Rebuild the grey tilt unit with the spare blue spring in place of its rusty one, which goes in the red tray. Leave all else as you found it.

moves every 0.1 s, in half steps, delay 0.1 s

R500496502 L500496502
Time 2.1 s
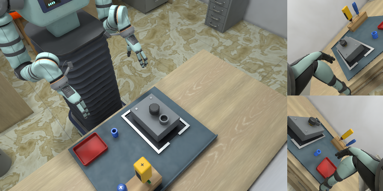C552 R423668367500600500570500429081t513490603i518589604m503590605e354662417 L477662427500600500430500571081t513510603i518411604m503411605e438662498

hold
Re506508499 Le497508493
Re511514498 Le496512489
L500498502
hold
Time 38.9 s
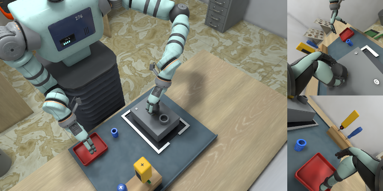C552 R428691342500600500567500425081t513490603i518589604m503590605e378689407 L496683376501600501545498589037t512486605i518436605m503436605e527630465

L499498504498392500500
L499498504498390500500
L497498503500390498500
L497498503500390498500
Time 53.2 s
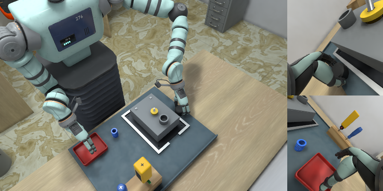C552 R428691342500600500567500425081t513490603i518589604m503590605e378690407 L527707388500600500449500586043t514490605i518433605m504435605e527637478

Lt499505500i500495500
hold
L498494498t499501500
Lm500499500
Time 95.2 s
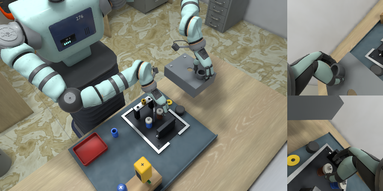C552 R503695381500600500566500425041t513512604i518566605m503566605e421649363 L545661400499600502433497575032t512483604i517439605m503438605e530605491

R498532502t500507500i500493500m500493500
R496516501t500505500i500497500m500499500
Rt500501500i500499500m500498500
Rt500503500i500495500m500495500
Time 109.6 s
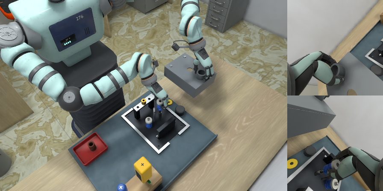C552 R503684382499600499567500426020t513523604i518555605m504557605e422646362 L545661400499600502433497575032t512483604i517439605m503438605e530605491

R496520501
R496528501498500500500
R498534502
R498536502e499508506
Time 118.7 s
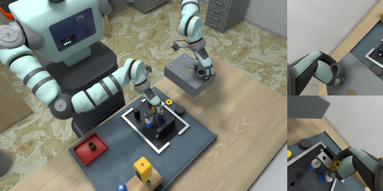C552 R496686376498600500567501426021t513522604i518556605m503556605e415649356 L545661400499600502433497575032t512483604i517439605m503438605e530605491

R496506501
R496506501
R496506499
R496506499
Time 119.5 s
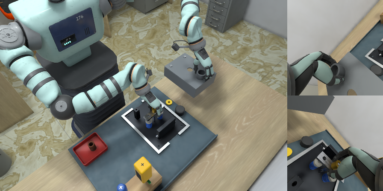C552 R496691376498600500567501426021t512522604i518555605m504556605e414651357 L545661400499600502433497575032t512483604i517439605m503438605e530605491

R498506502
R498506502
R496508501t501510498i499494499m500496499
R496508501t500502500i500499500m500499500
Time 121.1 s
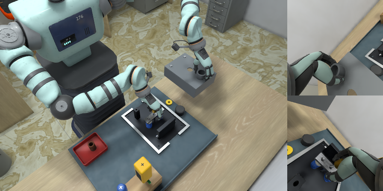C552 R496693376499600500567501426036t512515605i518564605m504564605e414651357 L545661400499600502433497575032t512483604i517439605m503438605e530605491

R498468502t500508500i500491500m500490500
R498474502t500508500i500489500m500489500
R498484502t500503500i500498500m499500500
Rt500507498i500496498m500499499
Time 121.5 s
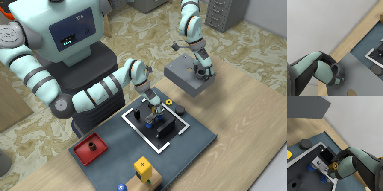C552 R496686376500600500567500426019t513524605i518556605m504555605e415649357 L545661400499600502433497575032t512483604i517439605m503438605e530605491

Rt501511497i499493498m500497499
hold
R496496499t500497501i500502501m500500501
Ri500504502
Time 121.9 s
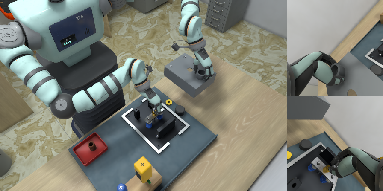C552 R497686376500600500567500426006t514532603i517549604m504553604e416649357 L545661400499600502433497575032t512483604i517439605m503438605e530605491

Rt499498500i500502500m500501500
Rt500506498i500496499m500497499
Rt501509498i500494498m500496499
Rt500497501i500502501m500500501
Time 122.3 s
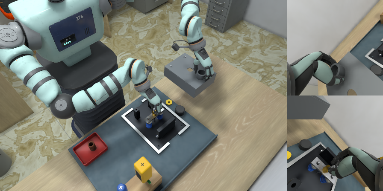C552 R496686376499600500567500426010t513530603i517551604m504553605e415649357 L545661400499600502433497575032t512483604i517439605m503438605e530605491

Rt500496501m500502501
Rt500493501i500507501m500505500
Rt500490501i500509501m500508500
Rt500488501i500510500m500509500
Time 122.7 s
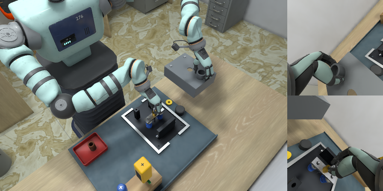C552 R496686376499600500567500426013t513528604i517553605m504554605e415649357 L545661400499600502433497575032t512483604i517439605m503438605e530605491

Ri500508500m500507500
Rm500504500
hold
hold
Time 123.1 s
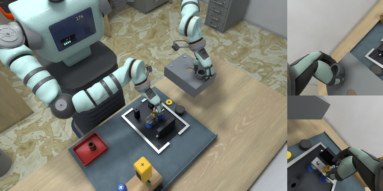C552 R496686376499600500567500426033t513517605i517562605m504562605e416649357 L545661400499600502433497575032t512483604i517439605m503438605e530605491

R498492502
R498472502
R492452500t500498500i500502500m500502500
R464450496500490498500t500492500i500507500m500507500
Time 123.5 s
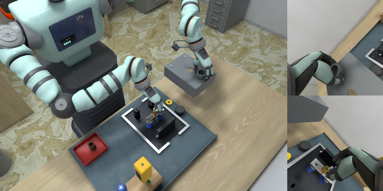C552 R496682376500600500567500426034t513516605i517563605m504563605e416648356 L545661400499600502433497575032t512483604i517439605m503438605e530605491

R436456492500478498500t500487500i500512500m500513500 L494494499
R416466490500472500500t500488500i500511500 L477494485
R406474490500468500500 L460494469
R404478489500466500500i500503500m500503500 L450494456
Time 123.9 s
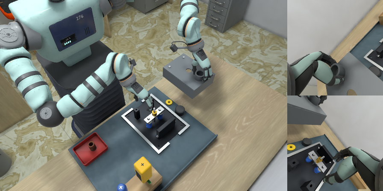C552 R482674375501600500578499438058t513504605i517575605m504575605e406648348 L542661398499600502433497575032t513483604i517439605m503438605e530605489

R406480490502468502500 L441494450
R416482492502472502500 L437496449e501502439
R428484494500476502500 L438496448e498500434
R446488496500482502500 L438494448500498498500
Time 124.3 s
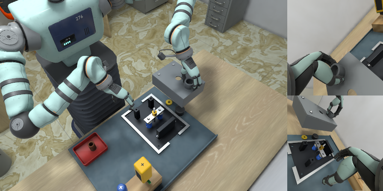C552 R463670373501600500591499458062t513502605i517576605m504576605e388647338 L530661387499600502433497574032t513483604i517439605m503438605e530606478

R464490496502488500500 L438494448
R478494499502492500500 L438496448
R488496499 L439496450
R494496501500498502500 L444496455
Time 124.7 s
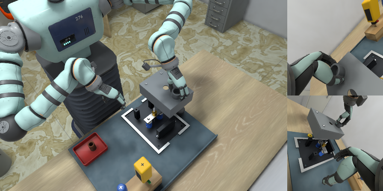C552 R456668372501600500594499466062t513502605i517576605m504577605e378646335 L516661375500600503433498574032t513483604i517439605m503438605e528607462

L452494459500500498500
L462494469
L474494480
L484496490
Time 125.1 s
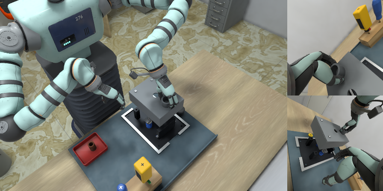C552 R456668372500600500594500466062t513502605i517576605m504577605e378646335 L507661366501600503432499574032t513483604i517439605m503438605e524607450

L491496496
hold
hold
Lt502470489i500520494m499510496
hold
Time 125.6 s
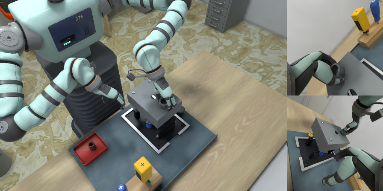C552 R456668372500600500594500466062t513502605i517576605m504577605e378646335 L505661365501600503433499574032t513483604i517439605m503438605e523607448

hold
hold
hold
hold
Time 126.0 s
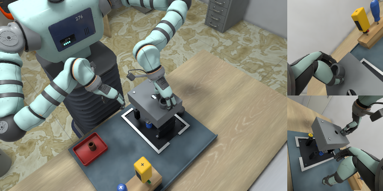C552 R456668372500600500594500466062t513502605i517576605m504577605e378646335 L505661365501600503433499574031t512483604i519439605m502438604e523607448

hold
L499496504
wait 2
L500494502i499519495m501509498
hold
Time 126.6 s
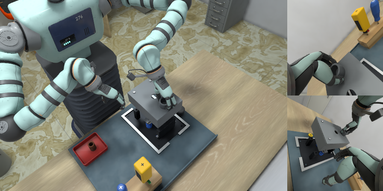C552 R456668372500600500594500466062t513502605i517576605m504577605e378646335 L505661365501600503433499574031t512483604i519439605m502438604e523607448

L500498502
L498508502500498502500
L498520502
L500526502500498502500
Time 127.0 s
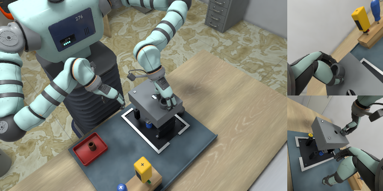C552 R456668372500600500594500466062t513502605i517576605m504577605e378646335 L505662365500600502432498573032t511482604i519439605m502438605e523608448

L500528502500496502500
L500530502
L497536503
L497538503
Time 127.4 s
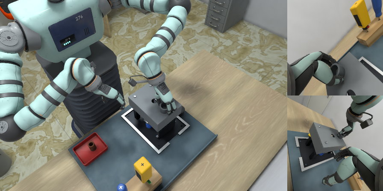C552 R456668372500600500594500466062t513502605i517576605m504577605e378646335 L505669365499600502431498572032t511482604i519439605m502438605e523612447

L498540502
L498540502
L499538504
L499532504t505470489i498520494m501511497
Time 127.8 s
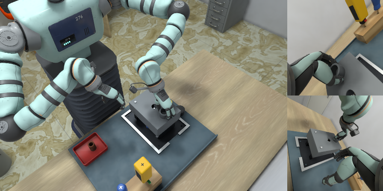C552 R456668372500600500594500466062t513502605i517576605m504577605e378646335 L505679365499600502431498572032t511482604i519439605m502438605e523619447

L498524502
L498512502
L500504502
hold
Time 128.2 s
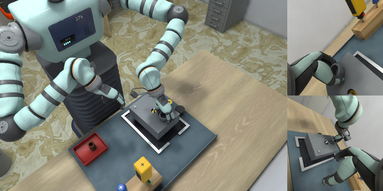C552 R456668372500600500594500466062t513502605i517576605m504577605e378646335 L505685365499600502431498572032t513483604i518438605m503438605e522623447

hold
hold
hold
hold
hold
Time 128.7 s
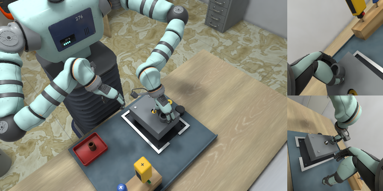C552 R456668372500600500594500466062t513502605i517576605m504577605e378646335 L505686365499600502431498572032t513483604i518438605m503438605e522623447

hold
L498500502502506502500
L498502502502510502500
L498502502
L498502502t502470489m501510497
